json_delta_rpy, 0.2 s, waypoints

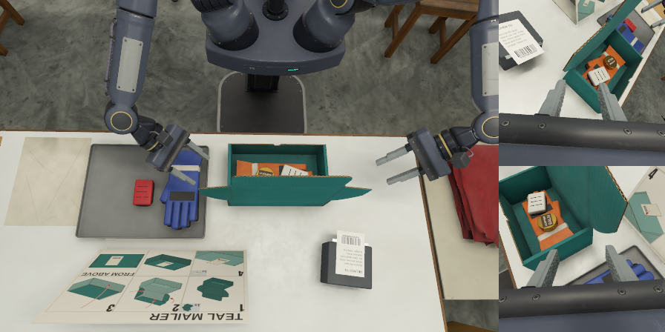R 567 -223 969, 33 67 -66, 90 -44 0, 64. L 584 244 1024, 25 -75 -62, -76 -54 36, 44. Base. Camera 809 -113 1741, -31 3 -95, 0 100 3

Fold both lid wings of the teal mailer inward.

{"right": {"position": {"x": 13.1, "y": -13.0, "z": 3.3}, "rotation": {"roll": 0.0, "pitch": 0.1, "yaw": -1.0}}, "left": {"position": {"x": 12.0, "y": -2.1, "z": 4.2}, "rotation": {"roll": 2.3, "pitch": -5.6, "yaw": -7.1}}, "base": {"forward": -0.1, "left": 0.2, "turn_left": 0.0}}
